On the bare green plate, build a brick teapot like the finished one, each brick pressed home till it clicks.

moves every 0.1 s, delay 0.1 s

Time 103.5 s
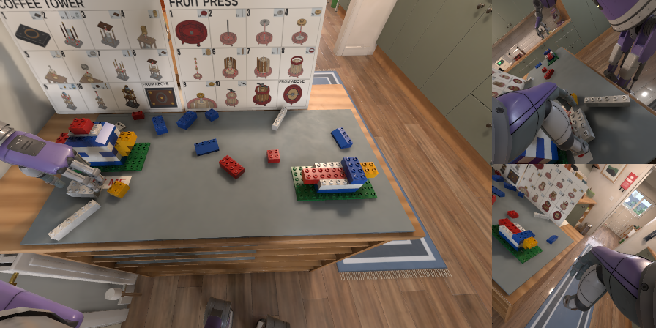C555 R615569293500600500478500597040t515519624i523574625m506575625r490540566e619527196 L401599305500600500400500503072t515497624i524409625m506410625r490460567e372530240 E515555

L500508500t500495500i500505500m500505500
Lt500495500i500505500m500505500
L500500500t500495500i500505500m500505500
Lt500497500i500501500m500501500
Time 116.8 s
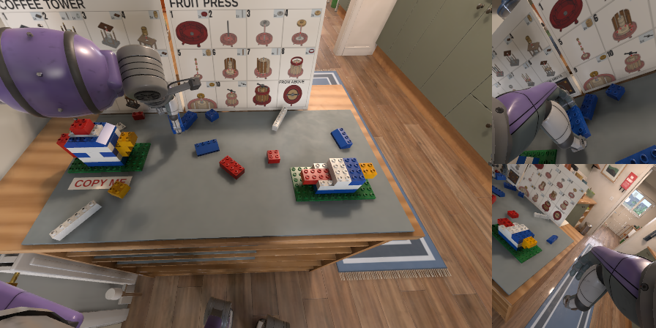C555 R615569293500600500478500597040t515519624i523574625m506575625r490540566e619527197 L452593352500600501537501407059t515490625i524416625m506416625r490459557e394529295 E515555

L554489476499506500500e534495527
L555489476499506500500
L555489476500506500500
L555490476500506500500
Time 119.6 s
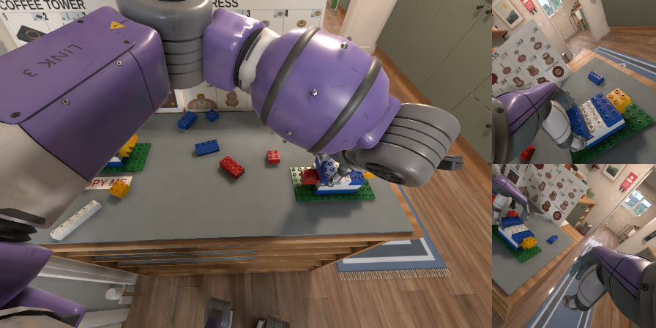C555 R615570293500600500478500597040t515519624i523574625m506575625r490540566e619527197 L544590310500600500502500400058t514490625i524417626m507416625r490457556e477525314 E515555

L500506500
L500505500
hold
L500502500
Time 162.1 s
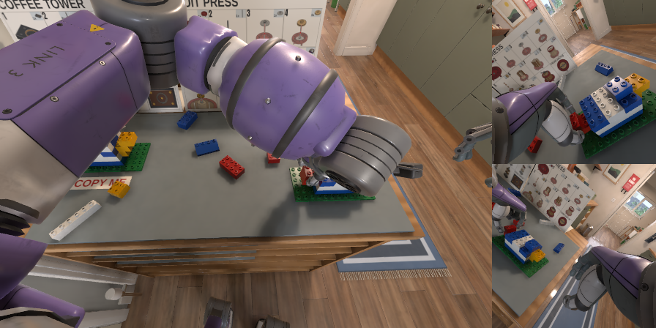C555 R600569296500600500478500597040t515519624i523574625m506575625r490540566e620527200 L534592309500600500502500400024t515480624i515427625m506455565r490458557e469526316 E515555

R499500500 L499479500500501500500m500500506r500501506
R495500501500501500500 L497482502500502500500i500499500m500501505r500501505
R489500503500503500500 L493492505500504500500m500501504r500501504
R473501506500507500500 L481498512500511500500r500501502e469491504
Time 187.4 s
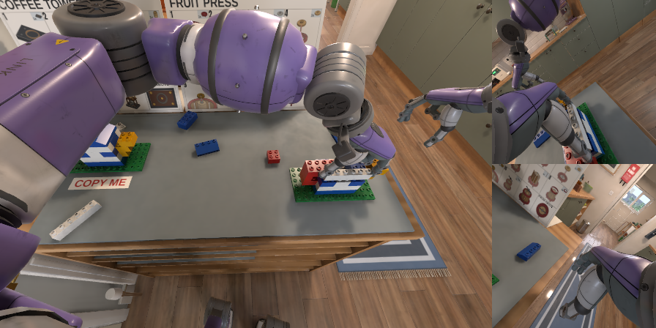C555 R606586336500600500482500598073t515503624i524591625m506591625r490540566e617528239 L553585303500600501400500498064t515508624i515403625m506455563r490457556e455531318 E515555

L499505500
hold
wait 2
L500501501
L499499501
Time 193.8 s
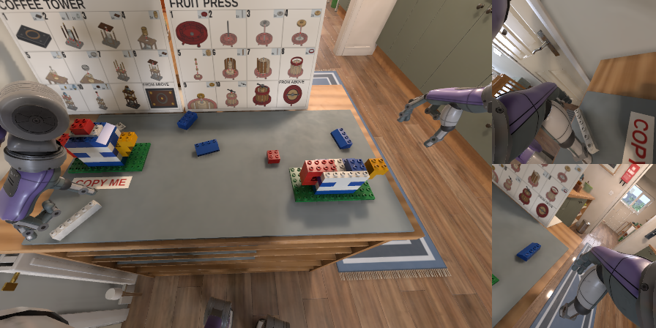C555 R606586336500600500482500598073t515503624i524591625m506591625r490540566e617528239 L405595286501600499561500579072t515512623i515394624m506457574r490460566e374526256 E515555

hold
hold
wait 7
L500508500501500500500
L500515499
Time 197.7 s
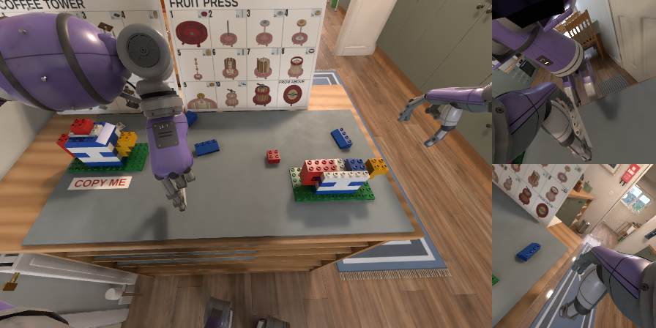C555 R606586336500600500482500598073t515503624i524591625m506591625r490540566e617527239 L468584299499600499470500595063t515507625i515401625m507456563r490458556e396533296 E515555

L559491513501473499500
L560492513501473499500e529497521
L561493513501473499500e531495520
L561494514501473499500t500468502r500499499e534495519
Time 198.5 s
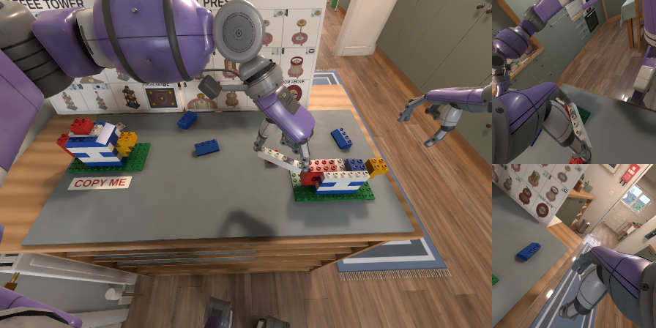C555 R606586336500600500482500598073t515503624i524591625m506591625r490540566e617527239 L519578309499600499411500545063t515506625i515401625m506456563r490457555e425530314 E515555

L559498513501474499500e544488509
L556498513501475499500e544488506
L549499511501478499500e541489503
L534500508501485499500
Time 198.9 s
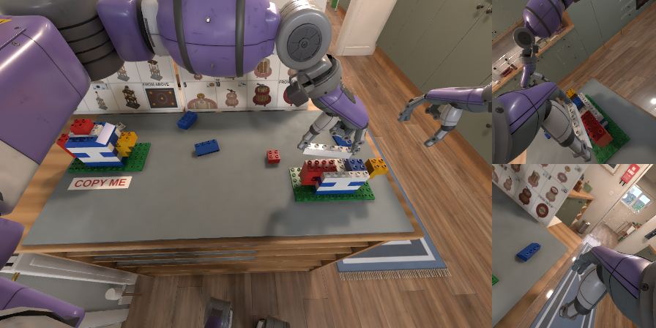C555 R606586336500600500482500598073t515503624i524591625m506591625r490540566e617527239 L544577314499600498400499509063t515506625i515401625m506456563r490457555e444525318 E515555

L519501505502491499500
L508505503
L501508502501499499500
L500507501
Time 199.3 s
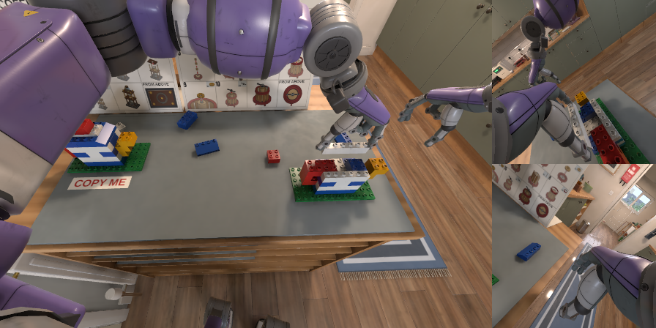C555 R606586336500600500482500598073t515503624i524591625m506591625r490540566e617527239 L552578316500600500400500498063t515506625i515401625m506456563r490457555e453523318 E515555

hold
hold
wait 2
L499503500
L499506499500499500500
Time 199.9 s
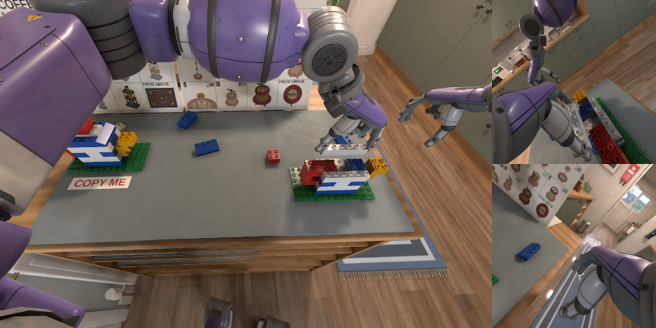C555 R606586336500600500482500598073t515503624i524591625m506591625r490540566e617527239 L552579316500600500400500498063t515506625i515401625m506456563r490457555e453525318 E515555

L500511499
L500514499
L500511499
L501506499
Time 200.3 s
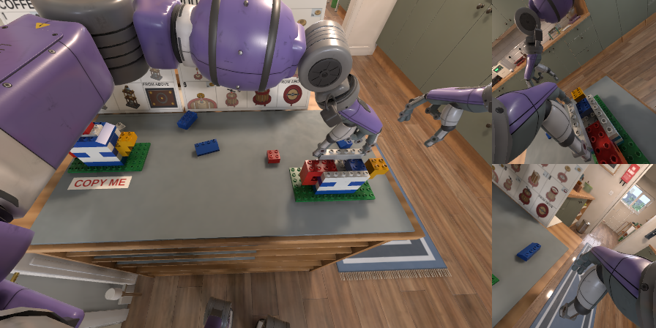C555 R606586336500600500482500598073t515503624i524591625m506591625r490540566e617527239 L551584316500600500400500497063t515506625i515401625m507456563r490457555e453527318 E515555

L500506499
L500505500
L500503500
L500502500500500501500
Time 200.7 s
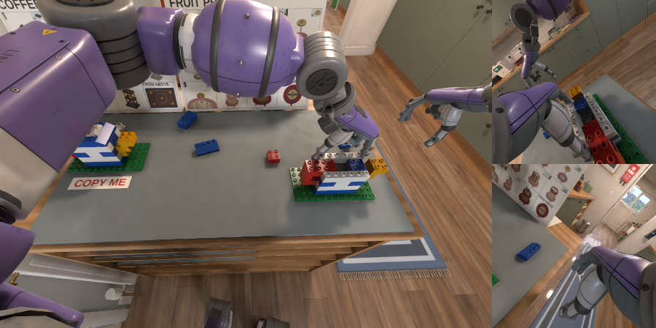C555 R606586336500600500482500598073t515503624i524591625m506591625r490540566e617527239 L552586316500600500400500497063t515507625i515401625m506456563r490457555e453528318 E515555

hold
hold
L500504500t501458500i503543499
L500507500t501455499i503546498
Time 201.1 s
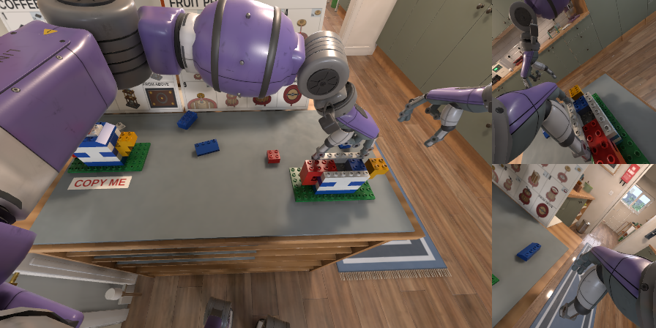C555 R606586336500600500482500598073t515503624i524591625m506591625r490540566e617527239 L552586316500600500400500497063t514507625i515401625m506456563r490457555e454528318 E515555

L500510500t501454499
L499513500
L499515500e501504500
L499515500
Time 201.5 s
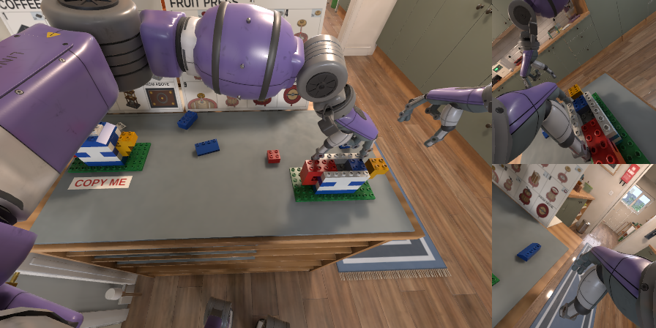C555 R606586336500600500482500598073t515503624i524591625m506591625r490540566e617528240 L552587316500600500400500497063t514507624i515402625m506456563r490457555e454529318 E515555

L499515500
L499515500
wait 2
L499507500t501476503i501523502
L499500500t500499500i500500501
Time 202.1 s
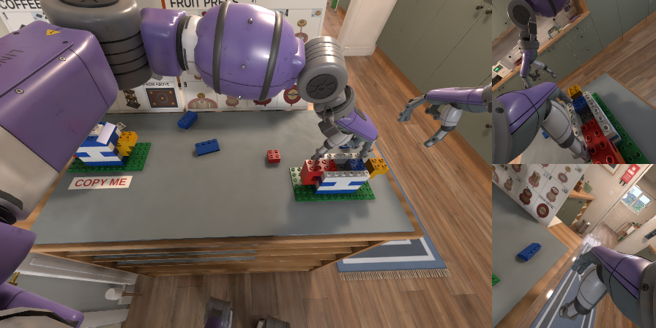C555 R606586336500600500482500598073t515503624i524591625m506591625r490540566e617528240 L552587316500600501400500497064t514508624i515402626m506456563r490457555e454528318 E515555

L499500500t500501500i500499500
L499500500t500502500i500499500
Lt500502500
Lt500502499i500499500
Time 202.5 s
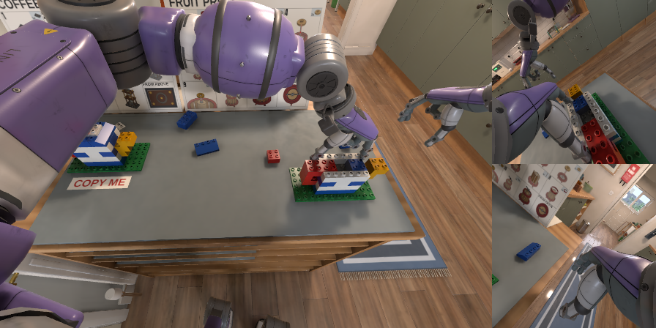C555 R606585336500600500482500598073t515503624i524591625m506591625r490540566e617527239 L552587315500600500400500497068t514510624i515399625m506456563r490457555e454528318 E515555

Lt500502499i500497499m500501504r500502504
Lt501501500i501496499m500500506r500503506
Li501497499m500500506r500503507
L500498500i501497499m500500506r500501506
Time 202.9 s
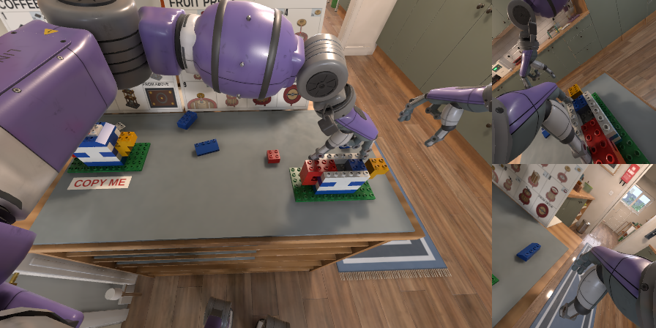C555 R606585336500600500482500598073t515503624i524591625m506591625r490540566e617527239 L551587315500600500400500497071t514512623i515396624m507456567r490459559e454528318 E515555

R496499501 L500487500i500499500m500501505r500500504
R490498503 L499478500t500496501i499503501m500500504r500500503
R477498507500499500500 L496484502500498500500t500491502i499508502r500500502
R464499510 L490494506500496500500t500489501i500511502
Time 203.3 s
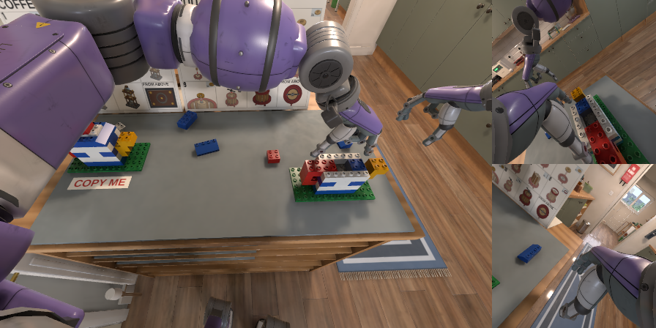C555 R604585337500600500482500598073t515503624i524591625m506591625r490540566e617527240 L551582315500600500400500497071t515511623i515395624m506457573r490460565e453526318 E515555

R452504513e491496521 L475499513500492500500i500512500e475494499
R447508515e488497526 L461499520500488500500i500504500e462493497
R448510515e486501527 L451499525500485500500t500496500i500503500e454496495
R455513512500500501500e486504524 L446500527500483500500t500490501i500508501m500500499r500500499e451499492
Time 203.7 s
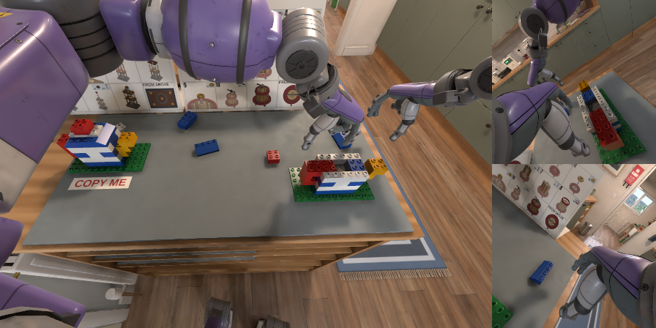C555 R584587342500600500481500598073t515503624i524591625m506591625r490540566e613527249 L541580321500600500401500485053t515500624i515408625m506456574r490460566e443524318 E515555

R468513508e489505518 L444500528500482500500t500498500i500501500m499500500r500499500e449499487
R484513504e494505510 L445501528500482500500t500491500i500508500m500500499r500500499e453500483
R494514501 L445503528500482500500t500503499i500497499m500500501r500500501e457501482
R498513500 L444505528499482501500
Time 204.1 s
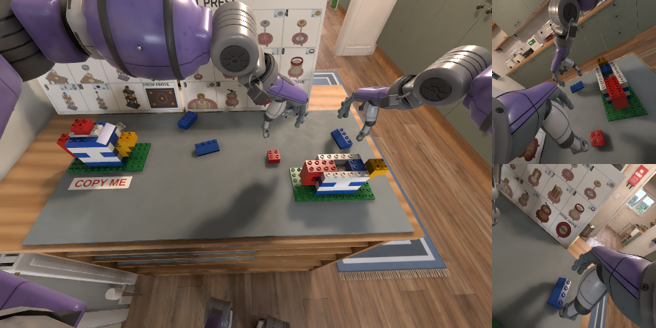C555 R570592346500600500482500598073t515503624i524591625m506591625r490540566e609528257 L517580333500600500409501459045t515494625i515412626m506456574r490460566e421523312 E515555

R500508500 L445505528500483501500
L444507528500482500500i500498500
L445508528500482500500e470503478
L445510529500482501500e474502479
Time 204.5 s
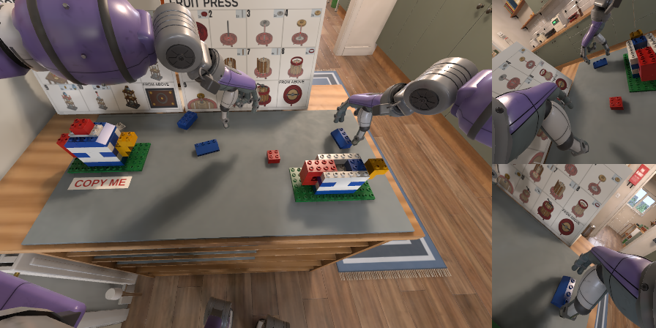C555 R570596346499600500481500598073t515503624i524591625m506591625r490540566e608530258 L492582346500600500423500436049t515497624i515410625m506456575r490460566e404525303 E515555

L445510528500482501500e480504482
L446511527500483500500e481505482
L447511527500483500500e485504485
L454510524500485501500e490503489
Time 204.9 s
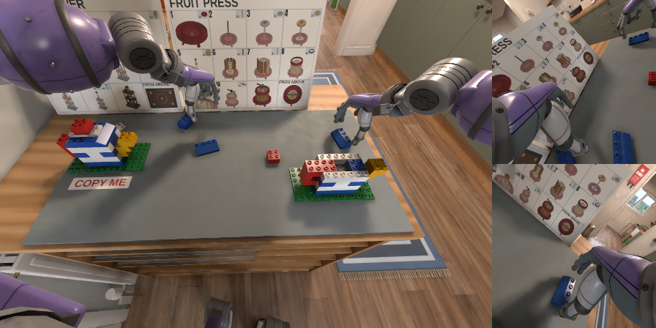C555 R570596346499600500481500598073t515503624i524591625m506591625r490540566e608530258 L468587358500600500443500418049t515497624i515409625m506456575r490460566e394527294 E515555

L467510517500489501500e494503493
L481510510501494500500e497504496
L492512504e499503499
L497511501500499500500
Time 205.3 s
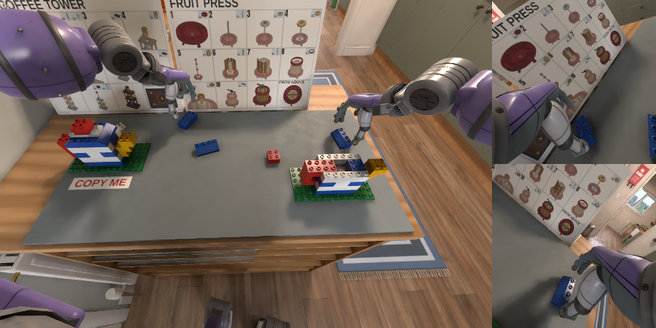C555 R570596346499600500481500598073t515503624i524591625m506591625r490540566e608530258 L453592366500600500458500409049t515497624i515409625m506456575r490460566e391529291 E515555

L500507500
L501502500
hold
hold
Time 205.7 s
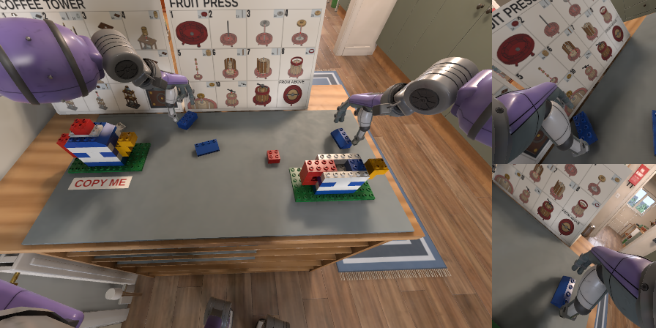C555 R570596346499600500481500598073t515503624i524591625m506591625r490540566e608530258 L452595367500600500459500409049t515497624i515409625m506456575r490460566e391529291 E515555

R500508500
R500517501500499499500t500505500i500497500m500497500
R500518501t500507500i500494500m500495500
R500515500t500507500m500495500
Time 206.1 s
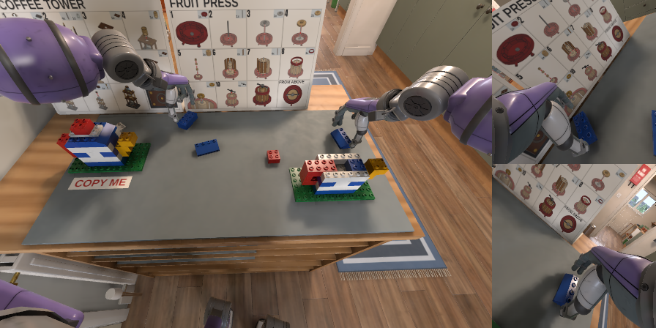C555 R570601346500600500481500598069t515505624i524589625m506590625r490540566e608532258 L452595366500600500459500409049t515497624i515409625m506456575r490460566e391529292 E515555

Rt500506500i500495500m500495500
R499503500t500505500i500499500m500495500
Rt500501500m500499500
Rt501509500i500496500m500497500r500500499
Rt502516499i500492500m500494499r500500497
Rt502521498i499490500m500492499
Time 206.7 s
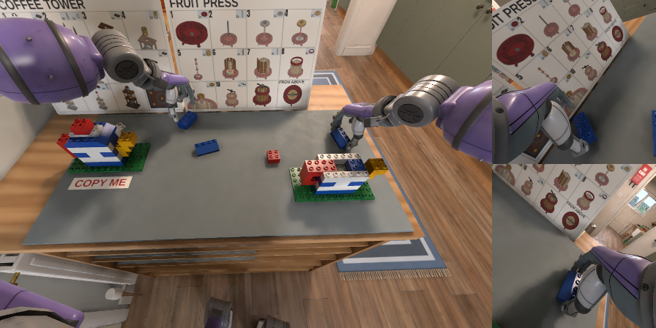C555 R570603346500600500481500598061t514509624i524585625m506585625r490540566e607534259 L452595366500600500459500409049t515497624i515409625m506456575r490460566e391529292 E515555

R500500500m500492499r500500497
Rt502520498i499490500m500490499r500500497
R500498500
R500486500r500500497 L500497500
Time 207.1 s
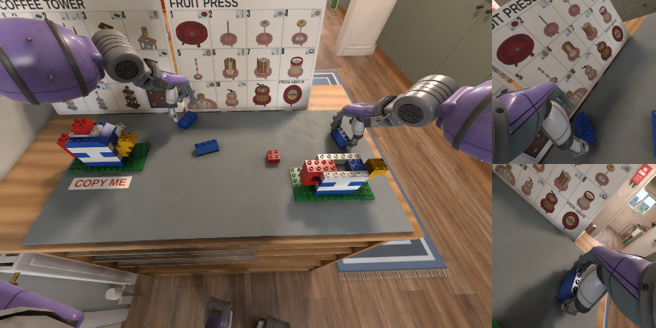C555 R570603346500600500481500598059t515511624i523585626m506585625r490540562e607534259 L452595366500600500459500409049t515497624i515409625m506456575r490460566e391529292 E515555

R499473499501501500500 L500494500501500501500
R495468492r500501497e506482492 L500498499
R489467482500502500500 L500504499
R479467469499504500500 L500505500
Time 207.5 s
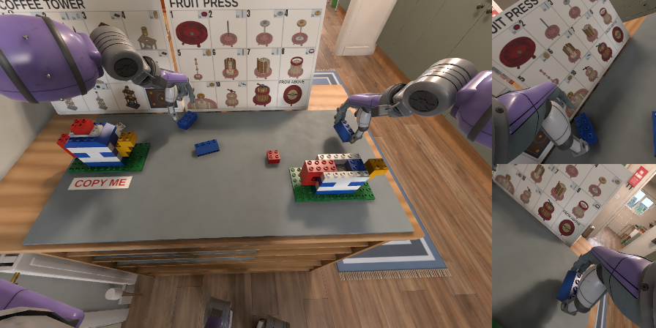C555 R568594345500600501481499598059t515511624i524584626m506584625r490541559e609529257 L452593366500600501459500409049t515497624i515409625m506456575r490460566e391529291 E515555

R471467459499506500500t501520497r500501498
R468474453500506500500
R467481451500506500500e504488490
R467486452499506500500
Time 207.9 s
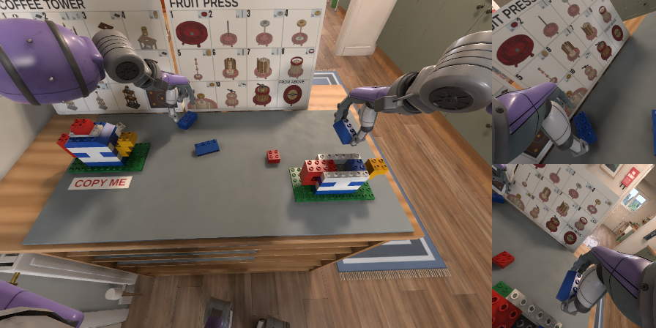C555 R557580329500600501489499599058t515511624i524585626m506584626r490542556e613523250 L452595366500600501459500409049t515497624i515409625m506456575r490460566e391529292 E515555

R471488458499506500500
R480494471499504501500
R489497484499502501500
R495504493
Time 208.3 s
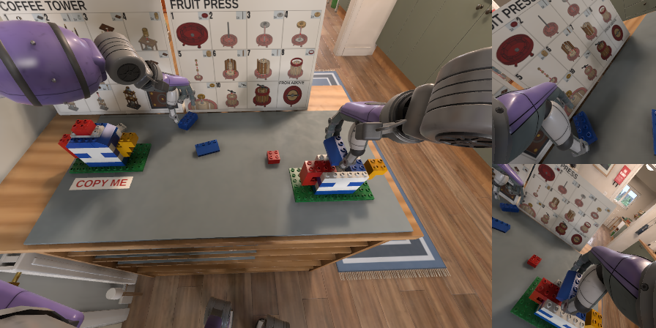C555 R546576312500600502497498600058t515511624i524585626m506585626r490542556e613521249 L452596367500600500459500409049t515497624i515409625m506456575r490460566e392530292 E515555

R498508498
R499507500
hold
hold
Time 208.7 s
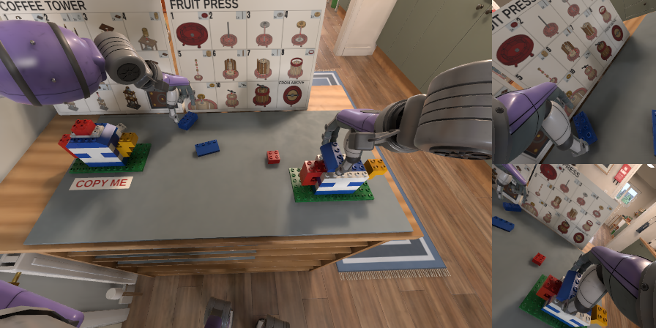C555 R544578310500600500498499600058t515511624i524585626m506585626r490542556e612522250 L452596367500600500459500409049t515497624i515409625m506456575r490460566e392530292 E515555

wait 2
Lt500501500i501499500
Lt500504500i502495500m499500511
Lt500509500i505491500m499491531
Lt500513500i506489500m499462547
Lt500511499i506493500m501441537
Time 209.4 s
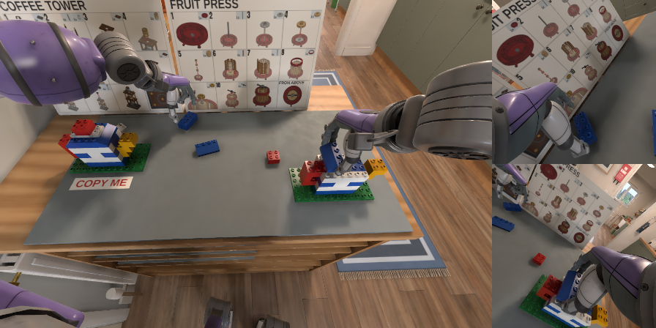C555 R544578310500600500498500600058t515511624i524585626m506585626r490542556e612522250 L452595367500600501459500409056t515501624i517404625m505456588r490460566e392530292 E515555

Li504494499m501455518
Lm501473502
Lm500489499
hold
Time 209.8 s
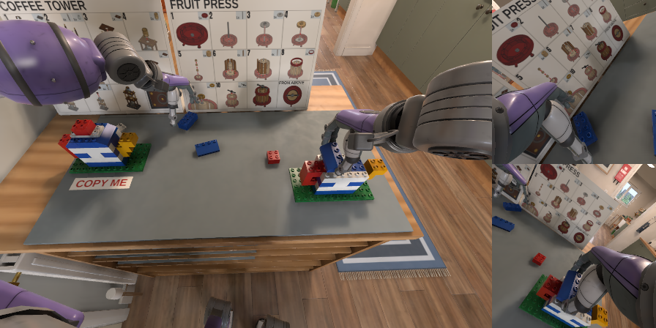C555 R544578310500600500498500600058t515511624i524585626m506585626r490542556e612522250 L452595367500600501459500409096t515512623i523395625m506401626r490460566e392530292 E515555

R501503499 L500501500t500495501i500506501m500508500
R501507499500498499500 L500503500t500489501i500512501m500512500
R501509499 L500503500t500486501i500511500m500512500
R501508500 L500502500t500494500i500507499m500505500
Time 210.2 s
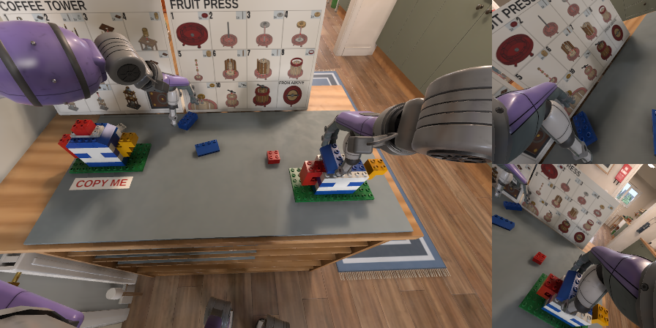C555 R544579309500600500497500600058t515511624i524585626m506585626r490542556e612523250 L452596367500600501459500409090t515507624i523402627m506403625r490460566e392530292 E515555

R500507500t500520498r500501500 Lt500496500i500500499m500503500
R500506500e500499501 Lt500497500i501500500
R500504500 Lt500490501i500503501m500505500r500500498
Lt500499500i500502500m500501500r500500499
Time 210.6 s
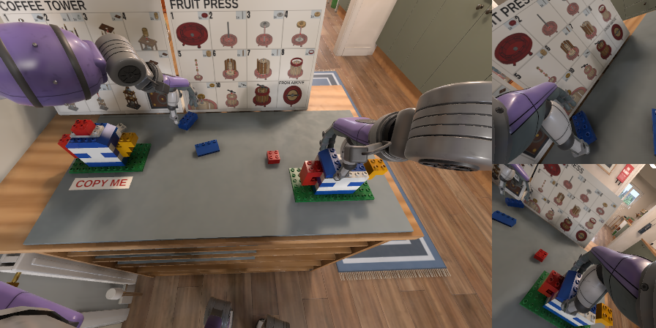C555 R544582309500600501496500600059t515511624i524584626m506584626r490543556e612524250 L452596366500600501459500409075t515498624i523408625m506409625r490460566e392530292 E515555

hold
Lr500500501
hold
hold
